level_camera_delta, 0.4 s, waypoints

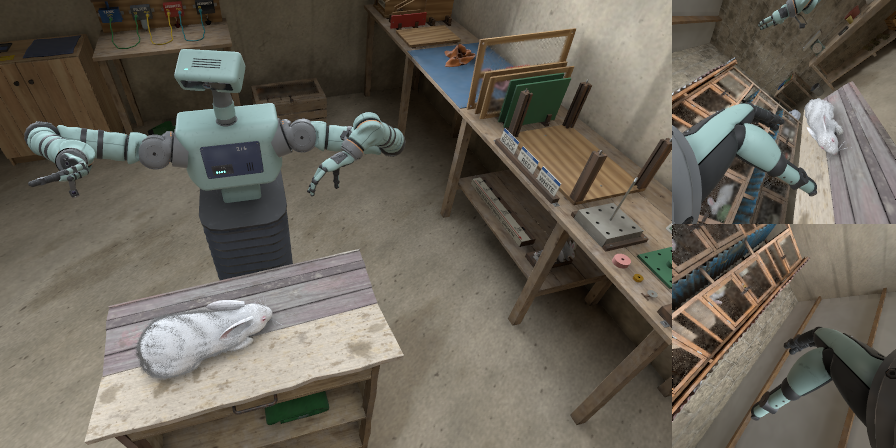R -591 564 695, -20 -33 -92, 95 -29 -10, 81, tips 13 -10 103, 18 89 104, 3 90 105. L -33 777 920, -26 94 -22, 71 34 62, 81, tips 13 10 103, 18 -89 104, 3 -89 105. Base. Camera 1241, 0 71 71, 100 0 0

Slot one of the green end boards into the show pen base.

R476597474560506409500t500500500i500500500m500500500 L500500500
